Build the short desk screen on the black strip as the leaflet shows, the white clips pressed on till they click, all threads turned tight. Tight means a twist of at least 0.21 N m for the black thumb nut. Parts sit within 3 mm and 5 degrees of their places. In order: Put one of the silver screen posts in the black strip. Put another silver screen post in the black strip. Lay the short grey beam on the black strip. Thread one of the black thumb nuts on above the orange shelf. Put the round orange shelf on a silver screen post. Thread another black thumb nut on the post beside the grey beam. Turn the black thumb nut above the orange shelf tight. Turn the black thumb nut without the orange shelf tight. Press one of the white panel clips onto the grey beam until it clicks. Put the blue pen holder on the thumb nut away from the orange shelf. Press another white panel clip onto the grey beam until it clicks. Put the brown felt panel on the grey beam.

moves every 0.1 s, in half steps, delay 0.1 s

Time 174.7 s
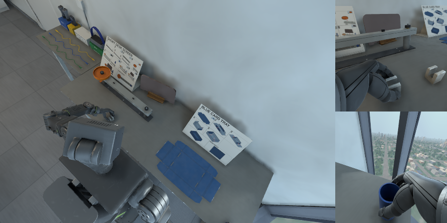C560 R636792215535582545580500439056t513504605i518574605m503572605r490572602l477573592e532731208 L424804397543582461433500426029t513483604i517441605m504441605r490440602l477440592e373718348

Rt500504500i500495500m500495500r500495500 Lt500501500i500505500m499500500r500506500l500505500
Rt500504500i500495500m500495500r500495500 Lt500495499i500501499m500500499
Rt500499500i500495500m500501500r500495500l500498499 Lt501486497i500504499m500502499r500502499
Ri500495500m500501500r500495500l500495500 Lt502477494i500507498m500505499r500503499
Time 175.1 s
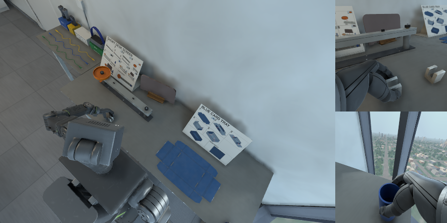C560 R636792215535582545580500439048t513507605i518568605m503568606r490566602l477570592e532731208 L424804397543582462433500426027t513484605i517444605m503443605r490446603l476445592e373718348

Rt500504500i500499500m500498500l500494500 Lt501478494i500510498m500505499
Rt501514499i500496499m500495499 Li500512497m500507498l500502500
Rt501522498i500492499m500493499r499500500
Rt501523497i500490499r500497499 Lt500480494
